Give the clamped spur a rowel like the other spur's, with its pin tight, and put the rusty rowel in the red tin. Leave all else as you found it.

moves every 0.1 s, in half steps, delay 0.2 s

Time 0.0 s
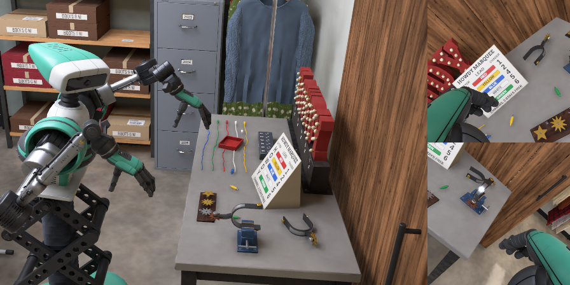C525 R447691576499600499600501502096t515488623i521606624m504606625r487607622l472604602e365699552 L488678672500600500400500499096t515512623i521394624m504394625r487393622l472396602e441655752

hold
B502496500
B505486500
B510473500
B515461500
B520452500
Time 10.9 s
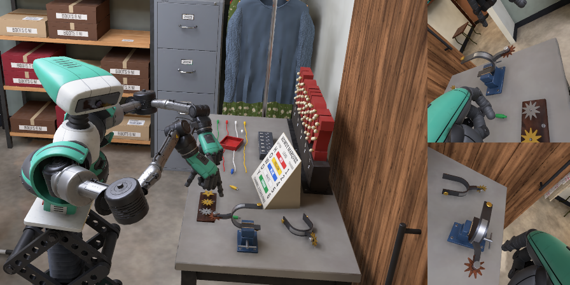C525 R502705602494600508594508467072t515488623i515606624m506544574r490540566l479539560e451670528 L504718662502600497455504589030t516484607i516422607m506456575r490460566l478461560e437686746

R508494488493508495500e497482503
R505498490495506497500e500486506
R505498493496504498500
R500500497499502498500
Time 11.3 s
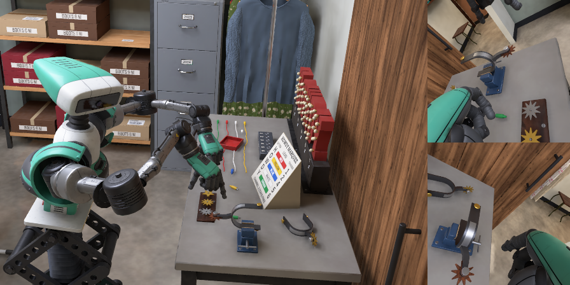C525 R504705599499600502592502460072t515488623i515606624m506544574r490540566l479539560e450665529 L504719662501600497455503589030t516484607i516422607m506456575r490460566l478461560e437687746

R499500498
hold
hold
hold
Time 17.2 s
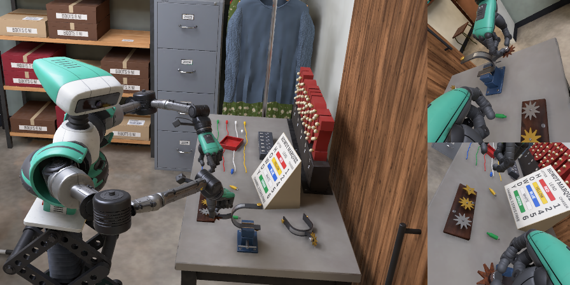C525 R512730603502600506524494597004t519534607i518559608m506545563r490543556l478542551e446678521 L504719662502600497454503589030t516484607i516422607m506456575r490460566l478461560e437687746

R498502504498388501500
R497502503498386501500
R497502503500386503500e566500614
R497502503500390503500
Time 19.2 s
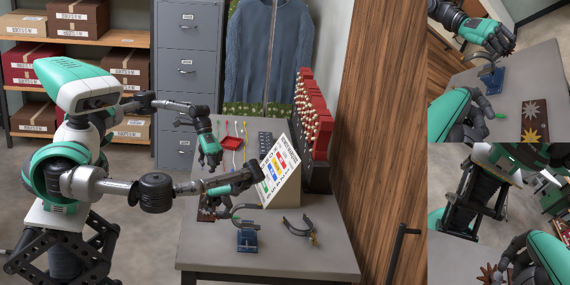C525 R511730604494600503409493541010t519529607i518563608m506545563r490543556l478542551e467681555 L504719662502600497454503589030t516484607i516422607m506456575r490460566l478461560e437686746

R500498500500506500500t499501500m500500506r500499505l500500503
R502500499500542500500m500499505r500500504l500500503
R502500499500584500500r500500502l500500502e467502412
R500500494500606500500m500500502r500500502
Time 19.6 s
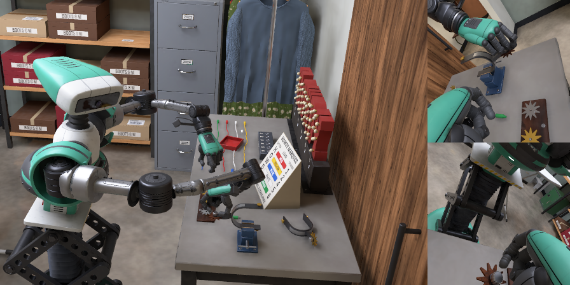C525 R511730604494600503410493543014t518527607i517567608m506544570r490541562l478540556e467681555 L504719662502600497454504589030t516484607i516422607m506456575r490460566l478461560e437686746

R500498494503612500500
R502498496503614500500l501500501e429490395
R500498497502614499500
R499498498502606499500
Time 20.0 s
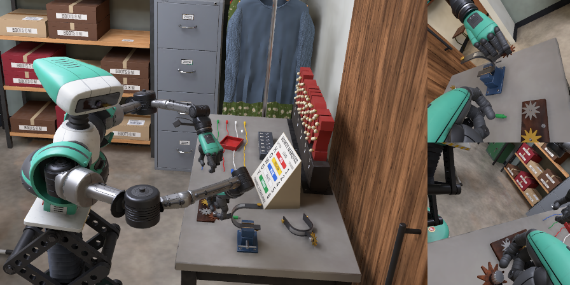C525 R512731604497600505457494590014t517527607i517567608m506543574r490541565l478540558e458682535 L504719662502600497455504589030t516484607i516422607m506456575r490460566l478461560e437686746

R499498498503598497500e444466450
R499498498503590497500
R497498500503582497500
R497498500502576499500
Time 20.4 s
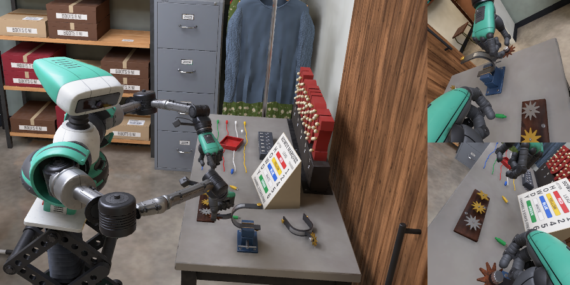C525 R512731603502600505532495595014t517527607i517567608m506544574r490541565l479540559e445677520 L504719662501600497454504589030t516484607i516422607m506456575r490460566l478461560e437687746

R497500500500576500500
R497500500500582500500e510510505 Le498500501
R499500498500586497500t500502500i500498500
R499498498500596497500t501505500i501494500
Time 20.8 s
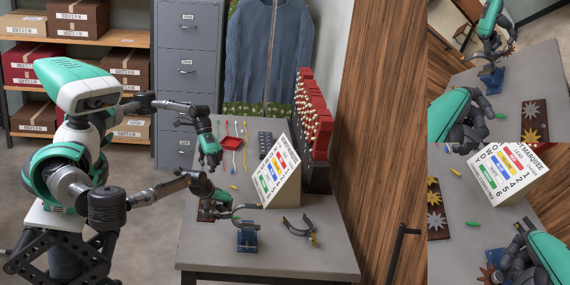C525 R511731603504600504578494562014t517527607i517567608m506544574r490541565l479540559e441670518 L504719662502600497454503589030t516484607i516422607m506456575r490460566l478461560e437687746

R498498501500606497500
R498500504500612500500t500503500i501494500
R500498503498614501500t500502500
R497498503498614501500t500497499i500499499e569494605
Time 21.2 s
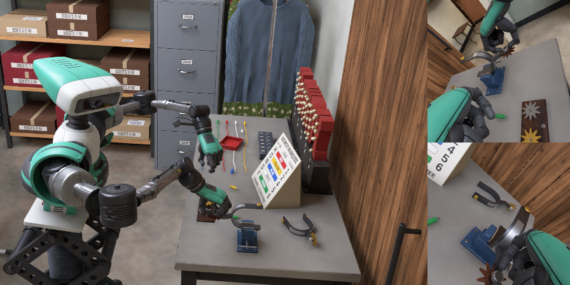C525 R511731603507600501600493499008t518531607i518562608m506544574r490541565l479540559e448672524 L504719662502600497455503589030t516484607i516422607m506456575r490460566l478461560e437687746

R494500502498610501500t500501498i500497498m500500499e554472609
R496500501497582500500t501505497i501494496m500500497r500500497l500500498e535470586
R497496503496544501500t501508497i502492496
R497500500497484503500m500500497r500500497l501500497
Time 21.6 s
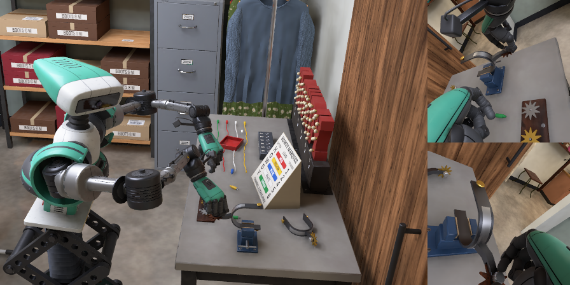C525 R511731603505600496568494427007t518530606i518560608m506544574r490541565l479540559e462669544 L504719662501600497454503589030t516484607i516422607m506456575r490460566l478461560e437687746

R499500498498426501500t501508497i502490496m500500497r500500497
R500500497498394501500m500500497l501500498e450490408
R502500496498388501500m500500497r500500497l500500498
R502502499498388501500m500500497l500500498e434510404
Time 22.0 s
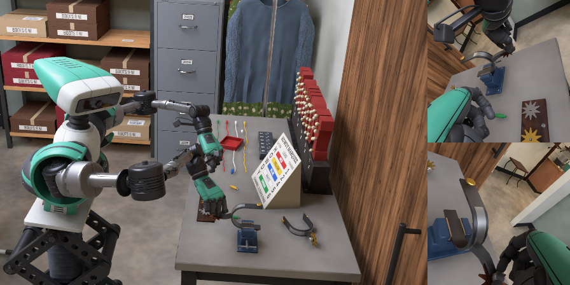C525 R511730603505600495572493430004t518533606i520559608m506544570r490541562l479540556e461667544 L504719662502600497455504589030t516484607i516422607m506456575r490460566l478461560e437687746

R502502499500388500500m500500497r500501497l500500498
R502502499500392500500e437520430
R502504499500402500500m500500497r500501498l500501498
R502504499500410500500
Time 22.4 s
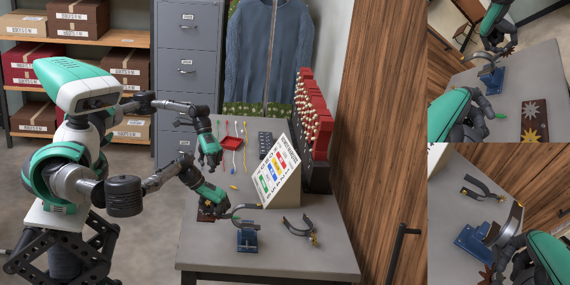C525 R511730603506600500600494504003t518533606i520559608m506544566r490541559l479540553e448668525 L504719662502600497455504589030t516484607i516422607m506456575r490460566l478461560e437687746

R502504499500416500500i500490494m500501498r499501498
R502504499500420500500
R502502499500420500500r499501499l500501499
R503502497501418502500
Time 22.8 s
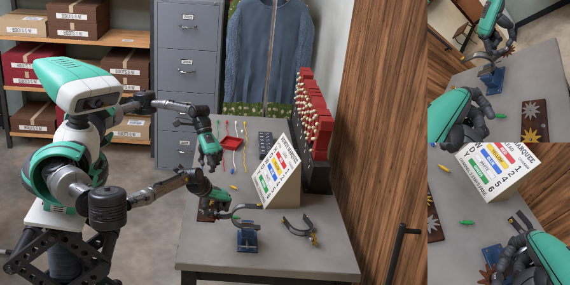C525 R511730603505600503576494565004t518533606i519559608m506544563r490542557l479541552e441672518 L504719662502600497454504589030t516484607i516422607m506456575r490460566l478461560e437686746

R503502500501414502500
R503502500501404502500
R501502502501392502500
R501502502501388502500e572518583
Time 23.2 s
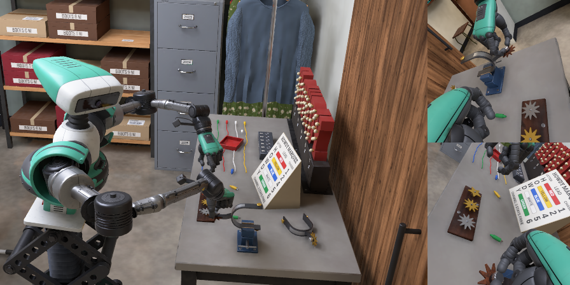C525 R511730604502600505527494596004t519533606i518559608m506545563r490542556l478542551e445677520 L504719662502600497454504589030t516484607i516422607m506456575r490460566l478461560e437686746

R500502503501386502500
R498502501501386502500e567502611
R498502501501388502500t499507497i502491496
R498502501498416501500t500503498i501496498
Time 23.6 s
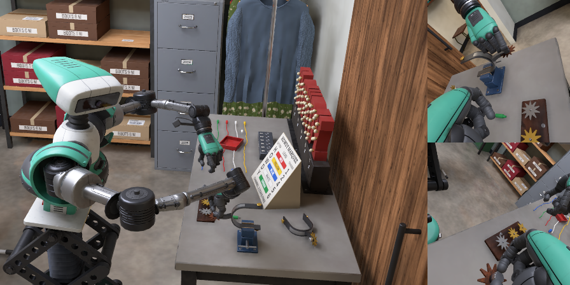C525 R511730604497600505451494587004t519533606i518559608m506545563r490542556l478542551e459682536 L504719662502600497455503589030t516484607i516422607m506456575r490460566l478461560e437687746

R498502501498454501500t500499500i500501500
R498502501500480503500
Rt500498500i499502500
Rt500497500i499503500
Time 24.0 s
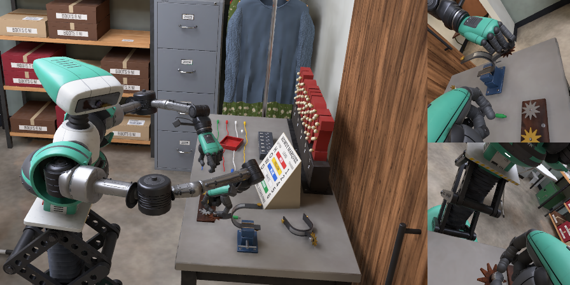C525 R511730604495600503411494545004t519533606i518559608m506545563r490542556l478542551e467682553 L504719662502600497455504589030t516484607i516422607m506456575r490460566l478461560e437686746

Rt500495501i499505500m500500501
Rt499495500i499505500m500499505r500498503l500499501
Rt499498500m500500506r500498506l501498505
R500498500500504500500t499500500m500500506r500499505l500498504
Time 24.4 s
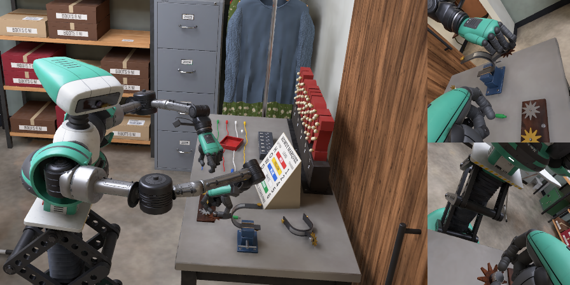C525 R511730604493600503409493542010t519529606i518563608m506545563r490542556l478542551e467682555 L504719662502600497455503589030t516484607i516422607m506456575r490460566l478461560e437686746

R502500499499536498500t499501500m500500506r500500503l501498504e489496462
R502500499499580498500m500499505r500500502l501499503
R502498496502606499500r500500502e448500387
R500496494504612499500r500500502
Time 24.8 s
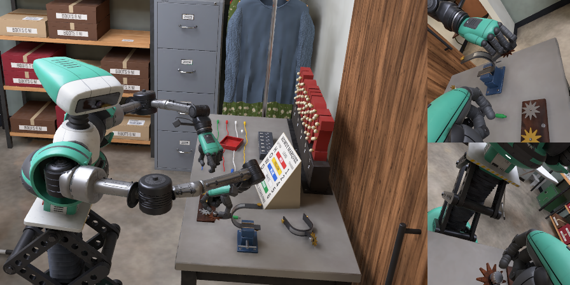C525 R511731604494600503414493550013t518527607i517566608m506544571r490541561l478539555e466682552 L504719662502600497454504589030t516484607i516422607m506456575r490460566l478461560e437687746

R499496496503614500500m500500501r500500502l500500502e427490394
R499498498503614500500r500500502
R500496500504606499500r500500502e428476425
R499496498503598497500
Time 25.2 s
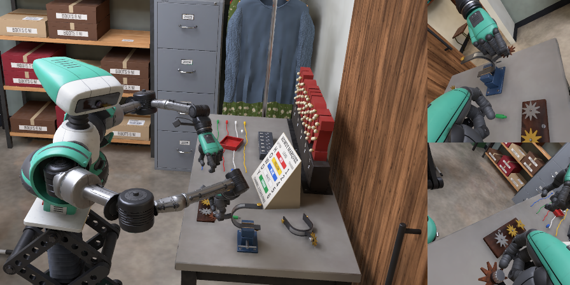C525 R511731603498600505475495597013t518527606i517567608m506543574r490541564l479539558e455681530 L504719662502600497455503589030t516484607i516422607m506456575r490460566l478461560e437687746

R499496498502592499500e456456467
R497500500502584499500
R498498501503576497500
R498498501502576499500e492488497 Le500502500
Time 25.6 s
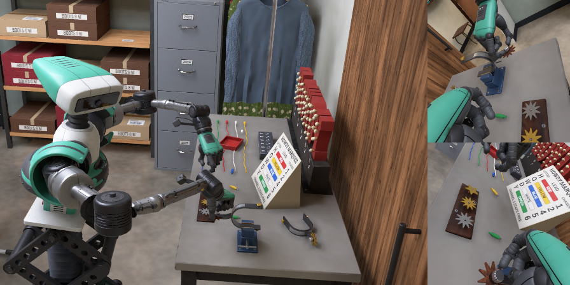C525 R511731603502600505545495589013t518527606i517567608m506543574r490541566l479539559e443674519 L504719662502600497454503589030t516484607i516422607m506456575r490460566l478461560e437686746

R497498500500580500500e508514503 Le500504500
R497498500500586497500t500501500i500498500 Le500496500
R500498500500596497500t500505500i501494500e540508531
R500496503500606497500
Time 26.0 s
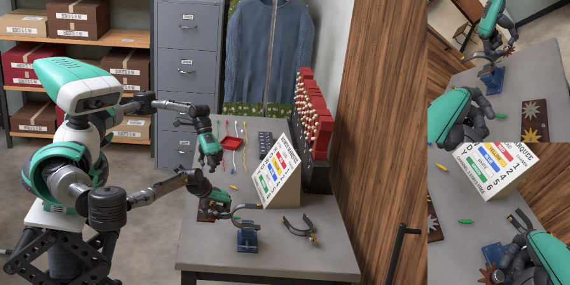C525 R511731603505600503586494551013t518527606i517567608m506543574r490541566l479539559e441672518 L504719662502600497454503589030t516484607i516422607m506456575r490460566l478461560e437687746

R497500503500612500500i501494500e573488582
R497498503500612500500t500502500
R497498503498612501500t500497500i500499499e568492600
R495500504498612501500t501502498i501496497m500500499r500500499l500501499e558478611
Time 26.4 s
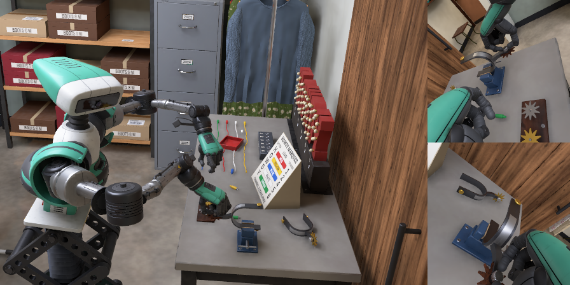C525 R511730602507600500598493480005t517532607i518561608m506543574r490541566l479539559e452672528 L504719662502600497455503589030t516484607i516422607m506456575r490460566l478461560e437686746

R495500504497588503500t501506497i501493496m500500497r500500497l501501498e538472591
R497496503497548503500t501508496i502492496l501501497
R497500500498488501500t500506497i501493496m500500497r500500497
R499500498498430501500t500507497i501491496m500500497r500500497l501500498e472490443
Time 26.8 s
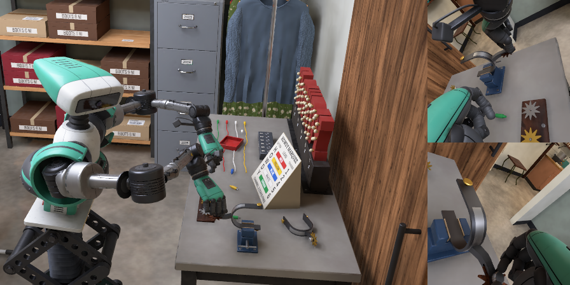C525 R511730603505600495558493419004t518532606i519559607m506543573r490541565l479539558e463668548 L504719662501600497455503589030t516484607i516422607m506456575r490460566l478461560e437686746

R500500497498398501500t501507497i501490496m500500497l500500498
R502500496498388501500i502490495m500500497r500500497l500500498e441496400
R502500496500386500500m500500497l500500498
R503502497499386498500m500500497r500501497l500501498
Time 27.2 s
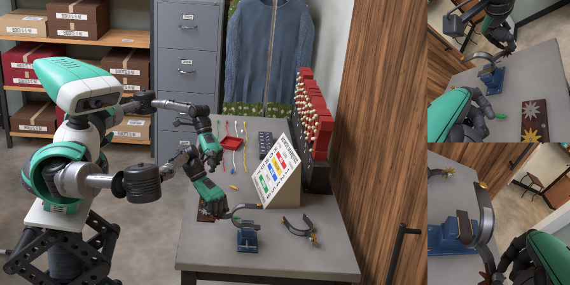C525 R511730603506600496583493444004t518533606i518559608m507543569r490541561l479540555e458666539 L504719662502600497455504589030t516484607i516422607m506456575r490460566l478461560e437686746

R503502497499392498500e437520430
R502502499500402500500m500500497r500501498l500501498
R502502499500408500500
R502502499500414500500
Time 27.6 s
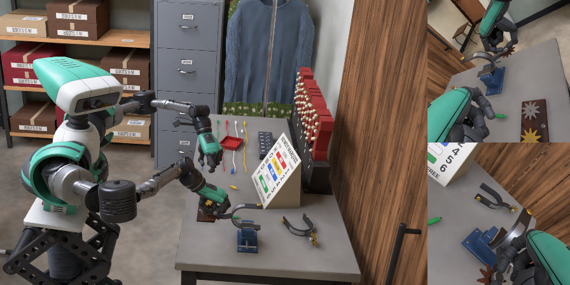C525 R511730603506600501598494521004t519533606i519559608m507543566r490541558l478540553e445669522 L504719662502600497455504589030t516484607i516422607m506456575r490460566l478461560e437686746

R503502497500420500500t499507496m500501499r500501499l500501499
R503502497500422500500
R503502497502418499500
R503500497503412500500
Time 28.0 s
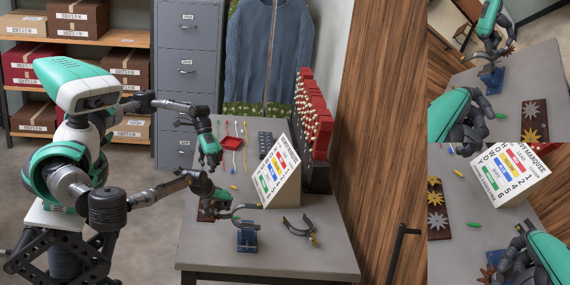C525 R511730603504600504567494574004t519533606i519559608m507544563r490542557l478541551e441672518 L504719662502600497454504589030t516484607i516422607m506456575r490460566l478461560e437686746

R502500499501404502500
R502500499501394502500
R503500500501388502500e570518582
R501500502501386502500
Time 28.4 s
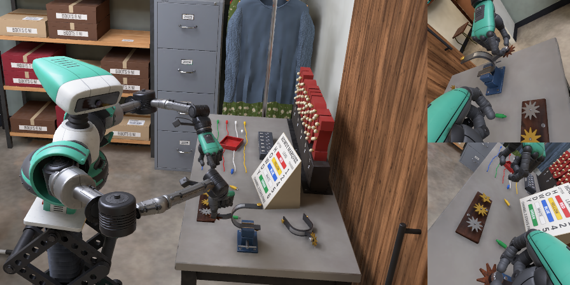C525 R511730604501600506511494599004t519533606i519559608m507544563r490542556l478542551e448679523 L504719662502600497454504589030t516484607i516422607m506456575r490460566l478461560e437686746

R500500500500386500500
R500500500500388500500t499506497m500501500r500501499e558498616
R500500500501414502500t500503499i501495498
R500500500500450503500t501500500i500499500m500499500r500499500
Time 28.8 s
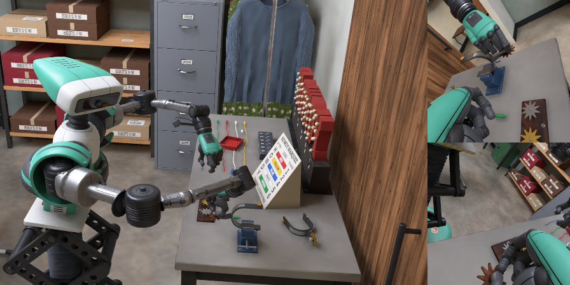C525 R511730604496600505436494576004t519533606i519559608m507544563r490542556l478542551e462682542 L504719662502600497455503589030t516484607i516422607m506456575r490460566l478461560e437686746

R502500499498510501500t500499500i500501500m500499500r500499501
R503500497500568500500t500498500i500502500e474500430
R502500496502602499500t500497501i500503500
R500500494503612500500t500495500i500504500e439496386
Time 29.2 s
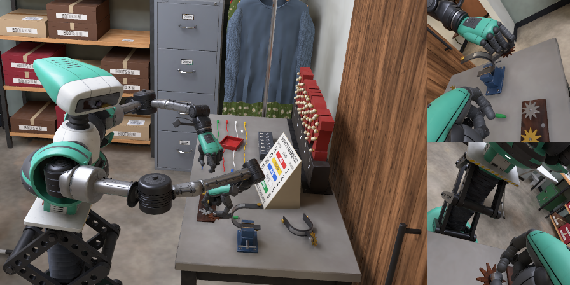C525 R511730604494600503414493550004t519533606i519560608m507544563r490542556l478542551e466682552 L504719662502600497455504589030t516484607i516422607m506456575r490460566l478461560e437686746

R500498497503614500500t499496500i499506499m500499505r500499502l500498504
R499498498503614500500m500498507r500499506l500499503
R499498498504608499500i499502499m500499507r500500505l501498505e431480425
R499498498503598497500t499500500m500501506r500499503e440464446
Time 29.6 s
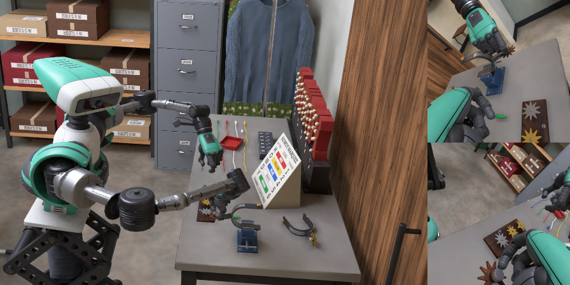C525 R512730603498600505473494596012t519528606i518565608m507544564r490542557l478541551e455681531 L504719662502600497455504589030t516484607i516422607m506456575r490460566l478461560e437686746

R499498498502590499500i500499500m500501504r500500502l500500502
R497498500502584499500m500501503r500500502l500500502
R497498500502578499500r500500502e480464489
R497498500502576499500r500500502e492480497
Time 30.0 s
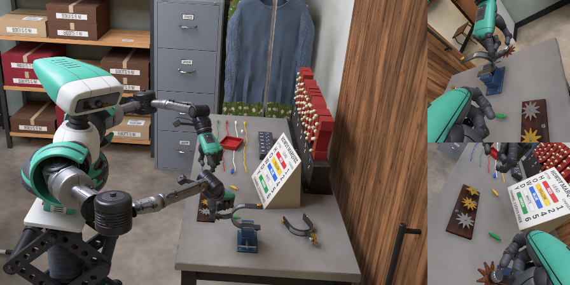C525 R512730603503600505543494590013t517527606i517567607m507543572r490541562l479539556e443675519 L504719662502600497454504589030t516484607i516422607m506456575r490460566l478461560e437686746

R498500501502580499500l500500502e508510503 Le502506499
R498500501502586499500r500499502e522522513
R500494500500594497500t500505500i500495500
R497500500500604500500l501500501
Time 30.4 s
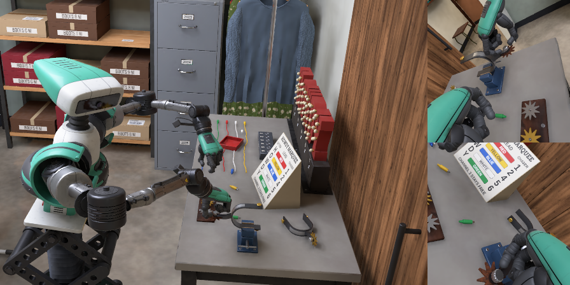C525 R511731603505600503585494552013t517527606i518567607m507544574r490541565l478539558e441672518 L504719662501600497454503589030t516484607i516422607m506456575r490460566l478461560e437687746

R497500503500612500500i500495500
R497500503500614500500i500495500e574486592
R495498504497614500500t500497500i500499500
R495500504497614503500t500500499i500498499m500500499r500501499l500500499e560480610
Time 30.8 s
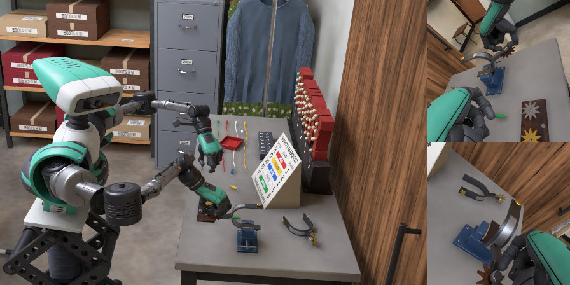C525 R511730602507600500598493482007t517532606i518562608m507544574r490540566l479539560e451672527 L504719662502600497454503589030t516484607i516422607m506456575r490460566l478461560e437687746

R495500504497590503500t501505497i501496497m500500497r500500497l500500497e538468591
R497498503498552501500t502510496i502491496e518470558 Le498494501
R496498501498524501500t501508497m500500497r500500497l501500497
Rt501508497i501491496m500500497r500500497l501500498
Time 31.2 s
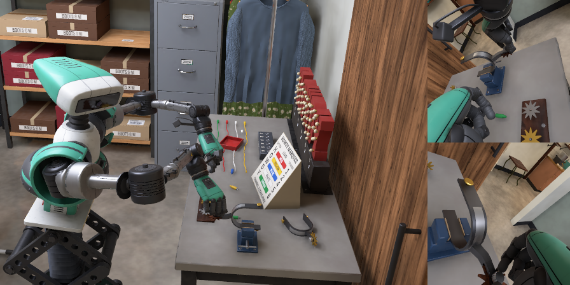C525 R511730603505600495559493419005t517532606i518559607m507544573r491540565l479539559e463668547 L504719662502600497455503589030t516484607i516422607m506456575r490460566l478461560e437687746

Rt501509496m500500497l500500498
Ri501490495m500500497r499500497l500500498
Ri502490495m500500497l500500498
R500500500500470500500m500500497r500500497l500501498e488476484
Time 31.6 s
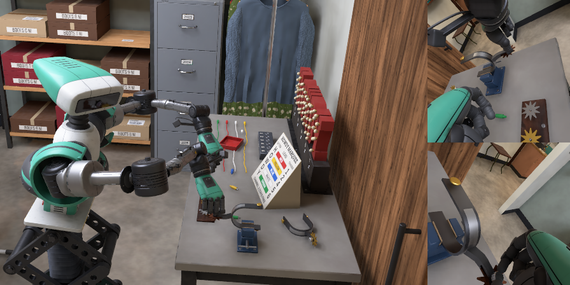C525 R511730603504600494550493414004t518533606i518559608m507544569r491540561l479540555e464666551 L504719662501600497455503589030t516484607i516422607m506456575r490460566l478461560e437686746

R502500499500428500500e466464445
R500500497498398501500m500501497r500501498l500501498
R503500497498388501500
R503500497498386501500
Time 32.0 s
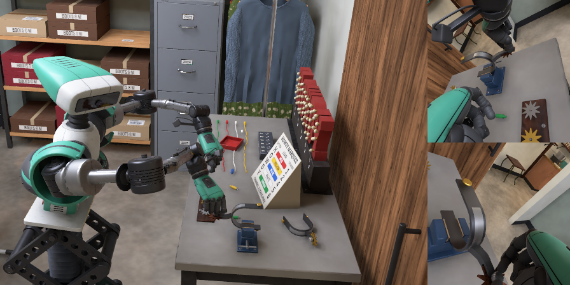C525 R511730603506600496575493435003t518533606i518559608m507544565r490540558l479540553e458662541 L504719662502600497455504589030t516484607i516422607m506456575r490460566l478461560e437686746

R503500497500386500500t500508496r500501499l500501499
R503500497500394500500e436526426
R502502499500404500500
R502502499500412500500r499502499
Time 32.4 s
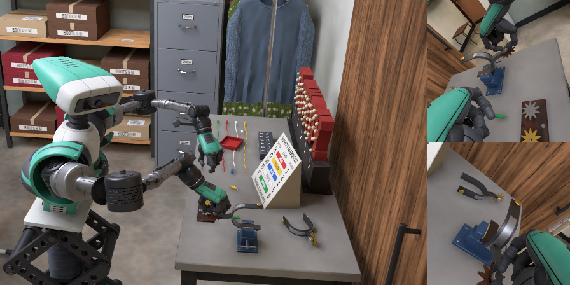C525 R511730603506600500600494501004t518533606i518559608m507545563r490541557l478541552e448666526 L504719662502600497455504589030t516484607i516422607m506456575r490460566l478461560e437686746

R502500499500418500500
R502500499500422500500
R504500499500424500500
R503500500501420502500e518548506
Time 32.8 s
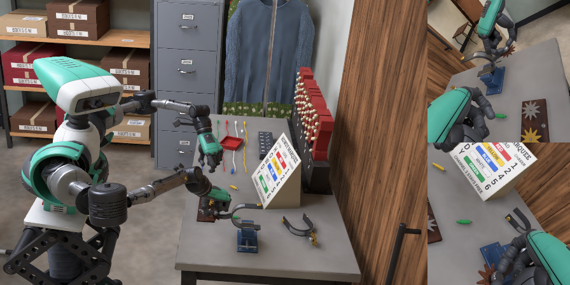C525 R511730603505600503579494562004t518533606i518559608m507545563r490543556l478542551e441669518 L504719662502600497454504589030t516484607i516422607m506456575r490460566l478461560e437686746

R502500499503416500500e530562516
R502500499503408500500
R502500499501398502500
R501500502500390503500
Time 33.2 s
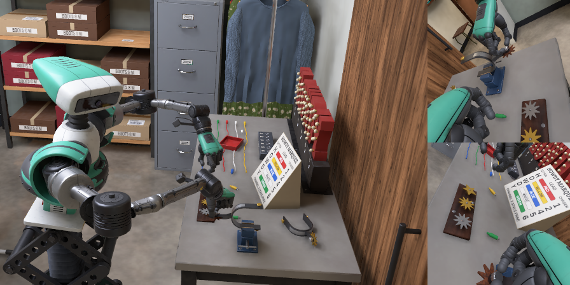C525 R511730603503600506533494594004t518533606i518559608m507545563r490543556l478542551e444678520 L504719662502600497454504589030t516484607i516422607m506456575r490460566l478461560e437686746

R500500500500386503500
R500500500501386502500e568502607
R498500501500386500500e563486617
R498500501498402501500t499504498i501494497
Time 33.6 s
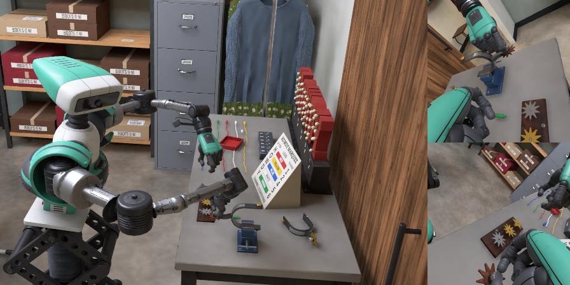C525 R511730604498600506458494591004t518534606i518559608m507545563r490543556l478542551e458684534 L504719662502600497454503589030t516484607i516422607m506456575r490460566l478461560e437686746

R500500500498438501500t500501500i500499500
R500500497500492503500t500499500i500501500
R500500497500554500500t500498500i500502500e483500446
R502502496500594500500t500497501i500502500
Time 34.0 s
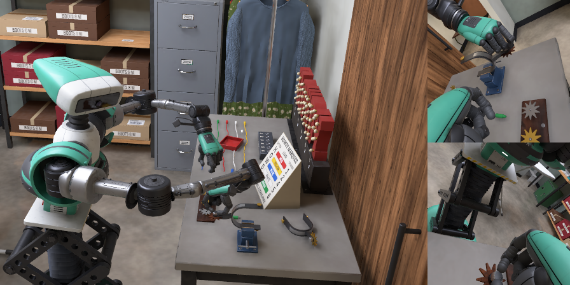C525 R511730604495600503411494546004t518534606i518560608m507545563r490543556l478542551e467682553 L504719662502600497455504589030t516484607i516422607m506456575r490460566l478461560e437686746

R502500496501610502500t500496500i500503500e440498388
R500498497504614502500t500495500i499506499m500499504r500499502l500499501
R499496498503614500500m500498507r500498506l500499503
R497496497503610500500t499498500m500498507r500499505l500499504e426482416
